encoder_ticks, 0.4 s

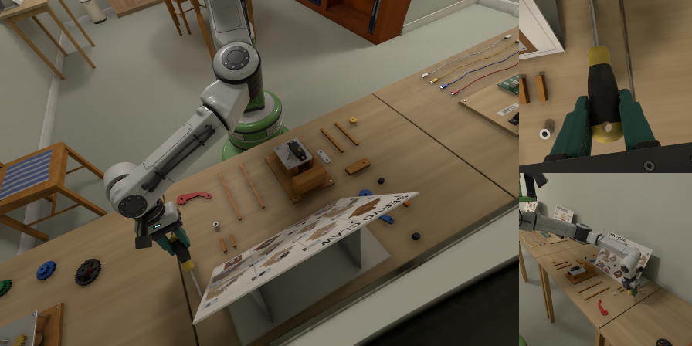R joints -12 70 91 64 -55 -76 102, 914 -214 75, 30 11 -95, 34 -94 0, 32. Torso joints 499. Base. Camera 1143 67 648, -58 -6 -81, 11 98 -15
1915,2849,3087,2773,1427,1187,3212,32,499,0,0,2048

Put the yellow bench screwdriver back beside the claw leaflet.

1928,2797,3096,2744,1451,1222,3207,29,499,0,0,2048
